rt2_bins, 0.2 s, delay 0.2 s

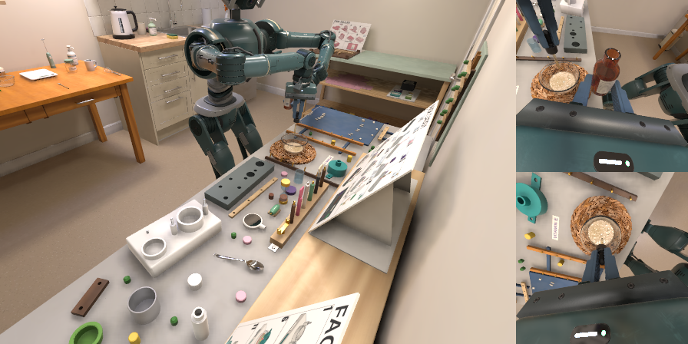R 414 -101 175, 0 0 -100, -86 -51 0, 11. L 322 5 171, -22 -85 -48, -97 25 -2, 35. Base. Camera 832 -1008 605, -44 68 -59, 82 57 4

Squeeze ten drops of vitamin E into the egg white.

0 128 128 128 128 128 128 232 128 128 128 128 128 128 254 128 128 128
